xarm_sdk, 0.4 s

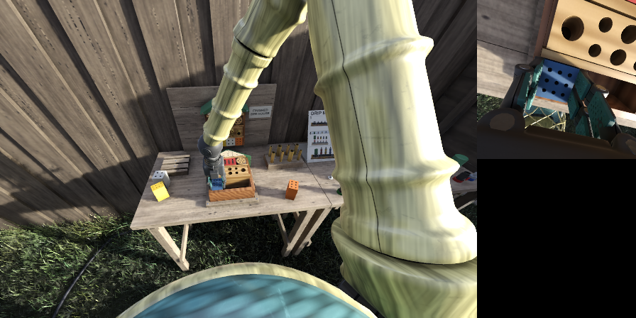R 610 -53 103, 9 -2 -100, -15 -99 1, 45. Base. Camera 131 -23 669, 72 -20 -67, -27 -96 0
arm.set_servo_cartesian([609.7, -53.3, 102.7, 179.5, -5.4, -8.6])
arm.set_gripper_position(343)
base.move(0.0, 0.0, 0.0)

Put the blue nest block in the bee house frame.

arm.set_servo_cartesian([610.1, -53.6, 102.3, 179.5, -5.6, -8.6])
arm.set_gripper_position(421)
base.move(0.1, 0.0, 0.0)
